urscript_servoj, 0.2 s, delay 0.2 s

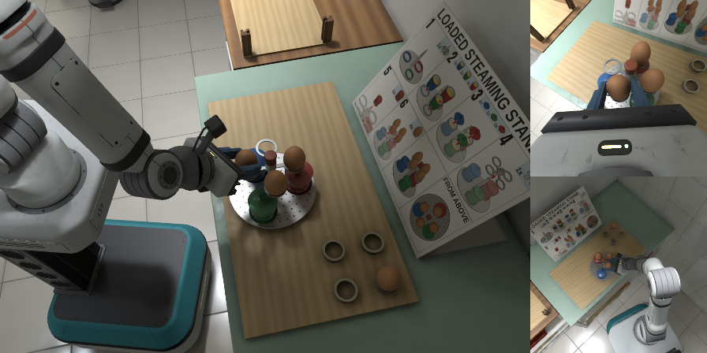R joints 18 15 140 89 44 34, 480 26 145, 48 57 -66, 75 -66 -1, 42. Torso joints 488. Camera 581 -386 770, -8 52 -85, 100 9 -4
servoj([0.3131, 0.2659, 2.4521, 1.5532, 0.7630, 0.5981])
rq_move(157)
set_torso([0.488])

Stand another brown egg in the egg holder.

servoj([0.3130, 0.3093, 2.4560, 1.6025, 0.7620, 0.5336])
rq_move(163)
